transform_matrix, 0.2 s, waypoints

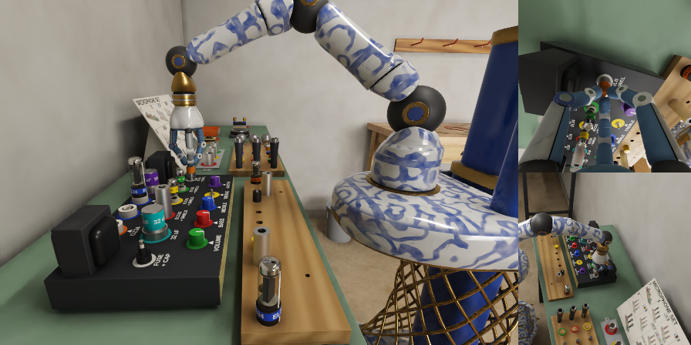R 590 -128 115, -1 -1 -100, -97 23 0, 9, tips 0 -13 147, 11 6 146, -11 6 147. Base. Camera 435 577 318, -5 -95 -32, -100 5 1
matrix: -0.232 -0.973 -0.006 0.590 -0.973 0.232 -0.009 -0.128 0.010 0.004 -1.000 0.115; gripper: 0.009; thumb: 0.000 -0.013 0.147; index: 0.011 0.006 0.146; middle: -0.011 0.006 0.147
base: 0.000 0.000 0.000

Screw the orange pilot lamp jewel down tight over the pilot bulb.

matrix: -0.129 -0.992 -0.005 0.590 -0.992 0.129 -0.009 -0.128 0.010 0.004 -1.000 0.105; thumb: 0.000 -0.013 0.146
